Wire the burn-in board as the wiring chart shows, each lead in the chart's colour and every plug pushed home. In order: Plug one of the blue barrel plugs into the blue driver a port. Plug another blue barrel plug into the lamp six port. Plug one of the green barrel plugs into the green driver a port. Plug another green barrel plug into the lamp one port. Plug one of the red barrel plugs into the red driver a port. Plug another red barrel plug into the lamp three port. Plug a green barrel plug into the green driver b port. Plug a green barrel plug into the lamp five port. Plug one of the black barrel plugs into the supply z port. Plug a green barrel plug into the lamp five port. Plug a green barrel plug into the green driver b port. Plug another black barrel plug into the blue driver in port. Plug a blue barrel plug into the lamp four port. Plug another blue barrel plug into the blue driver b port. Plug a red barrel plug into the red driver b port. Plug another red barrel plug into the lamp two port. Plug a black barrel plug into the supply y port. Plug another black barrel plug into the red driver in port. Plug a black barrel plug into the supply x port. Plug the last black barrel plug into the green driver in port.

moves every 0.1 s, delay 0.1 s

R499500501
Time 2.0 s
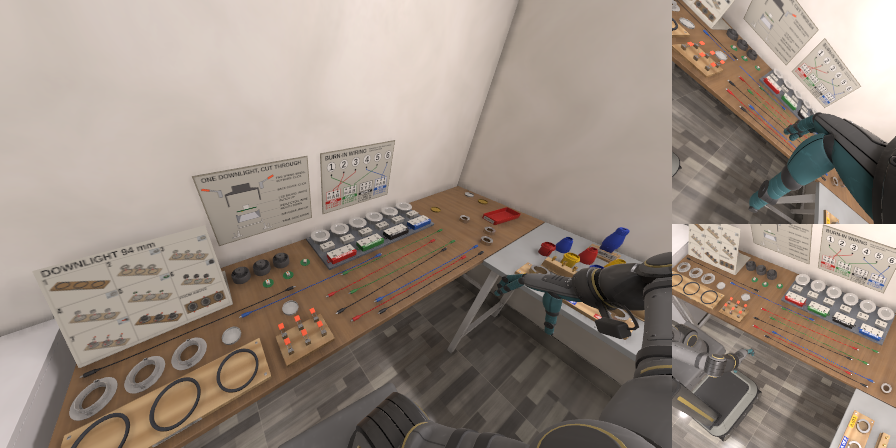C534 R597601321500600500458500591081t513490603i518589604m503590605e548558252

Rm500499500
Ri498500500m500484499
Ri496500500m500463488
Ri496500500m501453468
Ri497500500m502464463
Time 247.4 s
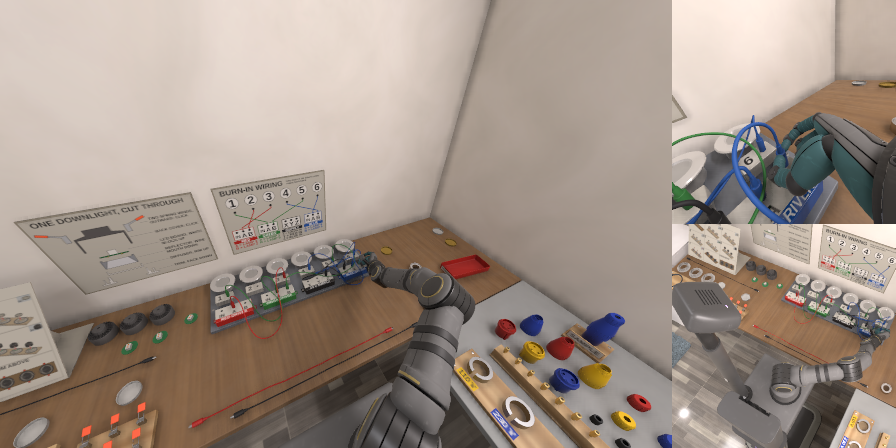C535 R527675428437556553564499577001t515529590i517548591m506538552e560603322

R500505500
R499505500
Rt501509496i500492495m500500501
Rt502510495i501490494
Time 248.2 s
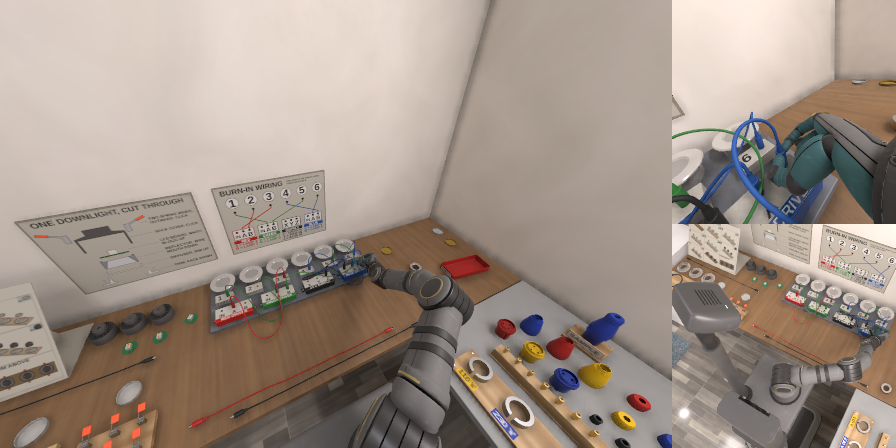C535 R528676428437556554564499577001t516529590i516548591m506538553e560605323

hold
hold
hold
R499502500501500498500t502519488i504483488
R499503500502500497500t502520487i504482487
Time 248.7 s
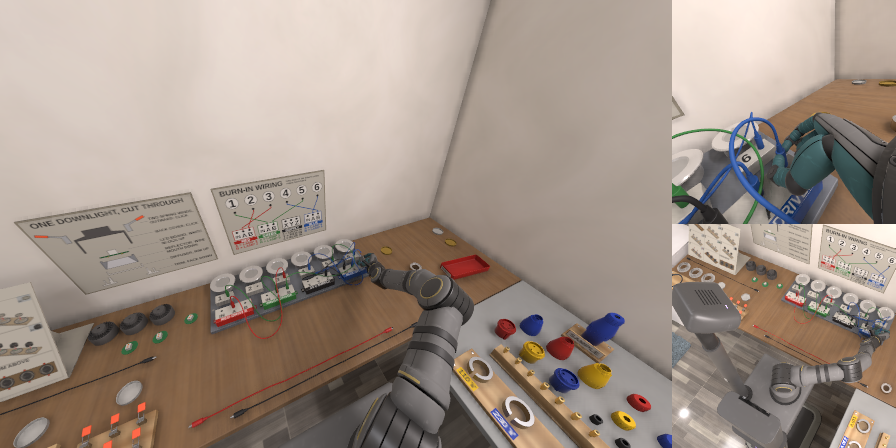C535 R528676428437556554564499577001t516529590i516548591m506538553e560605323

R499505500502500497500
R498507499
R498508499
R498509499
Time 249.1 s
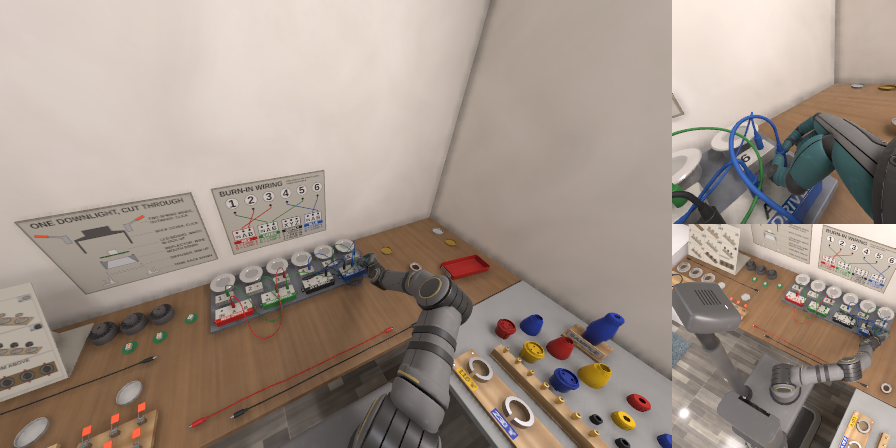C535 R528676428438556555564495577001t517529590i515548591m506538553e559605323

R498510499
R498511499
R498512499
R498513499
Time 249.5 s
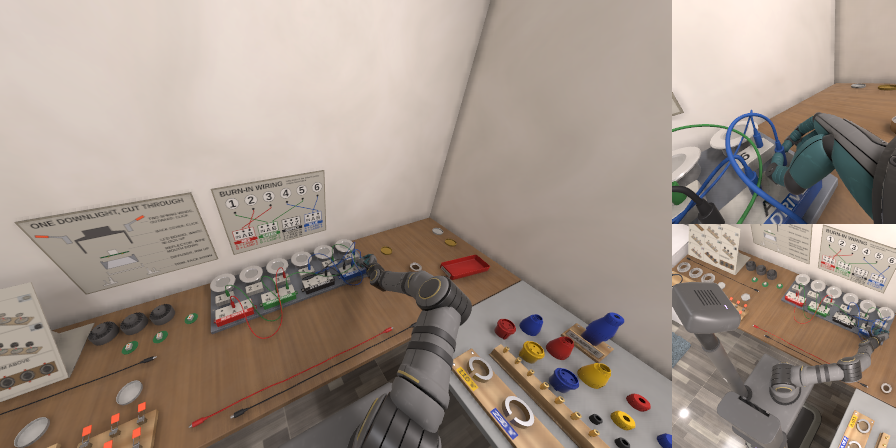C535 R528678428439556555564495576001t519529590i515548591m506538553e559606323

hold
hold
R498504499
R498502500
Rt497519488i504481487
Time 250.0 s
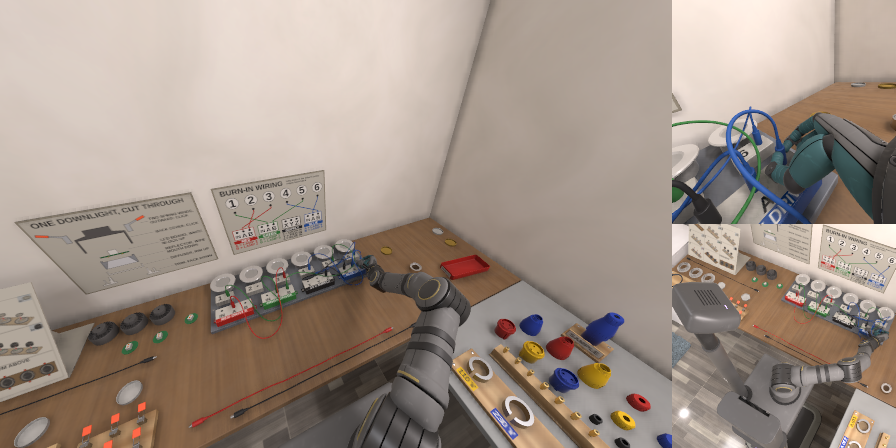C535 R528679428439556556564495576000t519530590i515548591m506538553e559607324

hold
hold
R499501500t499515491i503485490
Rt499505497i501494497
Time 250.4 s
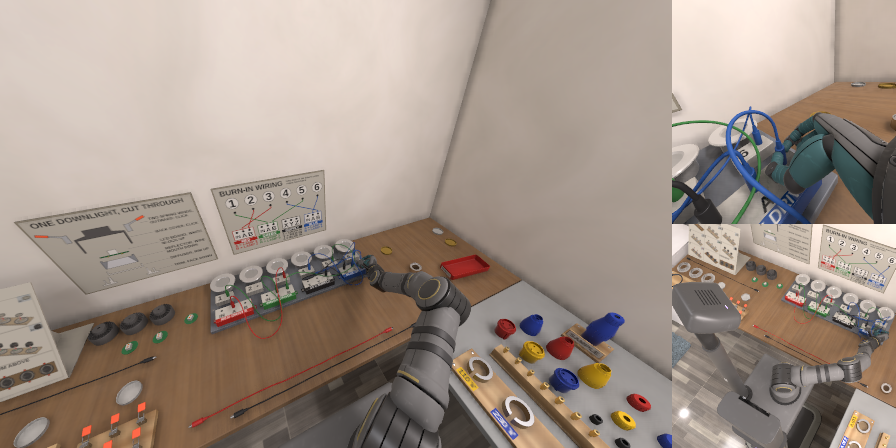C535 R528679428439556555564495576000t519530590i516548591m506538553e559607323

R500500500t500499500i500501500
R501499500t500498500
R507493495t500498500i500502500
R513485489500500499500t500497500i500502500
R520473483499498496500t499494502i499506500m500500501
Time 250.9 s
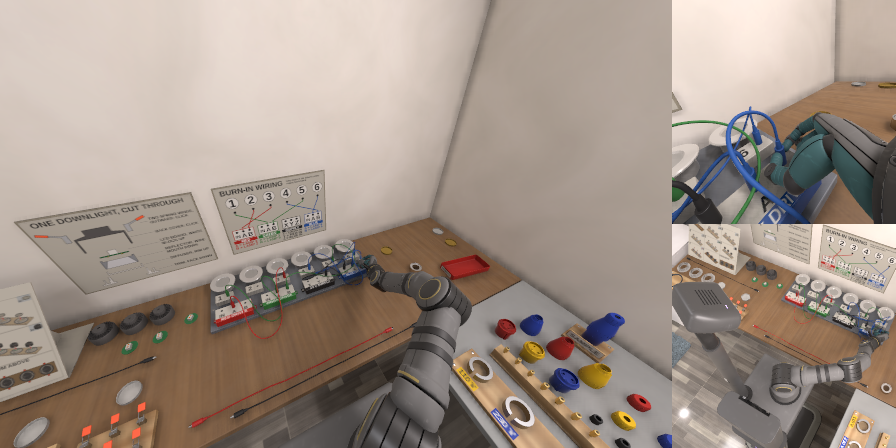C535 R528678428438557555564496577003t519528590i515550591m506538553e560606323

R523463479499496492500t497494501i499507500m500499505
R524456479498493487500t496496500m500498506
R522452480497490483500m500499506
R518453484497489481500m500500505
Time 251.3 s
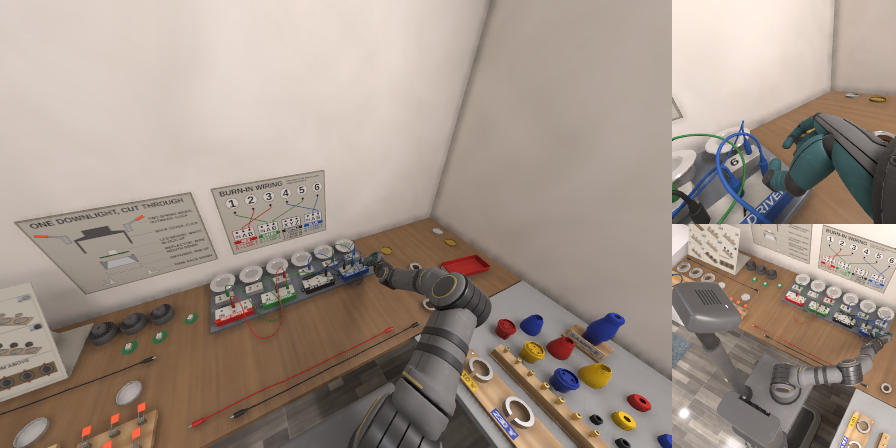C535 R535669422441561553561492579012t517522591i515556591m506536557e563596317

R514457487497490482500t499499500
R510464491497492485500
R507472494498494489500t499500500
R504482497499496493500
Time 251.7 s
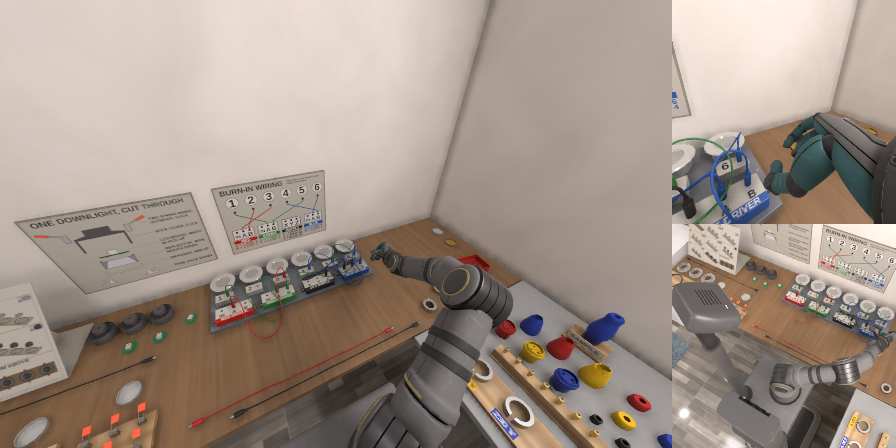C535 R540656417449573545550483585013t515521590i514557591m506536562e562583309

hold
hold
hold
hold
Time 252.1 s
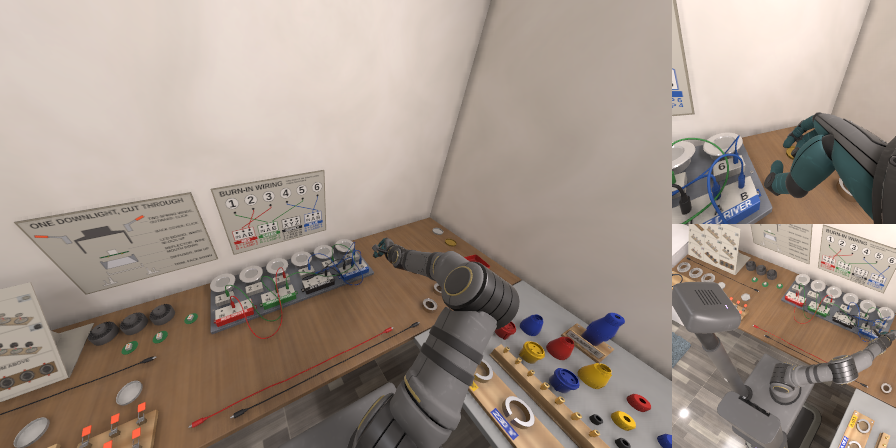C535 R541651416452577542546481587013t515522590i514557591m506536562e561580307

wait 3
R499500500
hold
hold
B496500500
B483499500
B469498500
